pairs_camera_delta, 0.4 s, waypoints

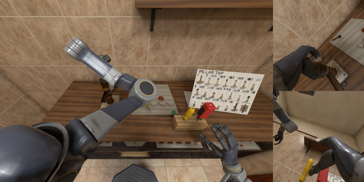R 332 194 426, -46 -67 59, -5 -64 -77, 96, tips 15 -12 123, 21 106 124, 4 106 125, -13 107 122, -28 104 102. L -182 -83 570, 0 73 69, -25 67 -70, 56, tips 15 -11 125, 24 -82 125, 7 -82 126, -10 -40 66, -21 -39 60. Base. Head 18 44. Camera 611, 0 -72 -70

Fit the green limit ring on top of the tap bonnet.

R: position x=+0 y=+0 z=+0 thumb thumb_x=+0 thumb_y=+0 thumb_z=+0 index index_x=+0 index_y=+0 index_z=+0 ring ring_x=+0 ring_y=+0 ring_z=+0 | L: position x=+12 y=+3 z=-1 rotation rx=-0.5 ry=+1.5 rz=+0.9 grip=+1 thumb thumb_x=+1 thumb_y=+0 thumb_z=+0 index index_x=+0 index_y=-1 index_z=+0 middle middle_x=+0 middle_y=+0 middle_z=+0 ring ring_x=+0 ring_y=+0 ring_z=+0 little little_x=+0 little_y=+0 little_z=-1 | base forward=+0 left=+0 turn_left=+0.0
